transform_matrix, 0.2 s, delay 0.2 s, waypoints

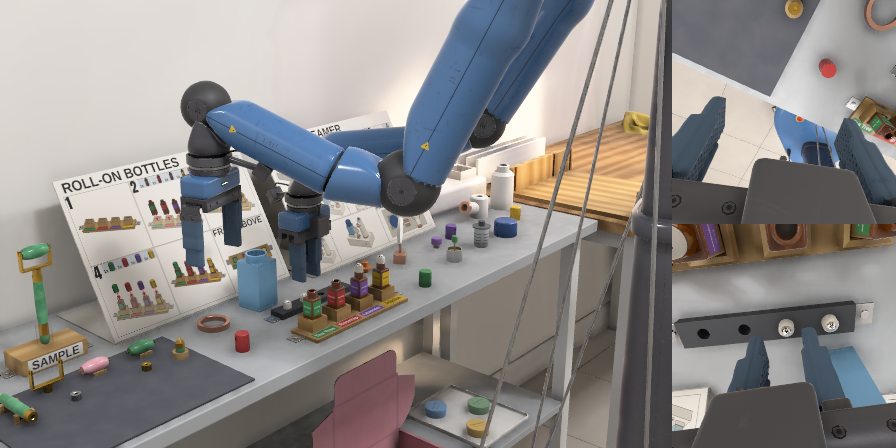R 514 30 71, -1 0 -100, 21 98 0, 30. L 523 309 207, 0 0 -100, 0 -100 0, 94. Base. Camera -252 1427 681, 43 -85 -31, -90 -45 -1
right matrix: -0.978 0.210 -0.006 0.514 0.210 0.978 -0.001 0.030 0.006 -0.002 -1.000 0.071; gripper: 0.030
left matrix: 1.000 0.000 0.000 0.523 0.000 -1.000 0.000 0.309 0.000 0.000 -1.000 0.207; gripper: 0.094
base: 0.000 0.000 0.000

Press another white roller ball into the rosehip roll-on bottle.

right matrix: -0.992 0.128 0.002 0.519 0.128 0.992 0.004 0.030 -0.002 0.004 -1.000 0.047
